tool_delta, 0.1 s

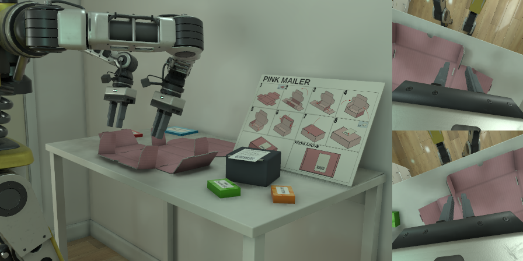R -114 268 1303, -31 94 -14, -56 -6 83, 19. L -269 267 1460, -18 95 -25, -73 5 68, 38. Base. Camera 1172, 0 19 98, 100 0 0

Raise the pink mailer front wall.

R485518492489503525495 L512490497507491476509 B500500500
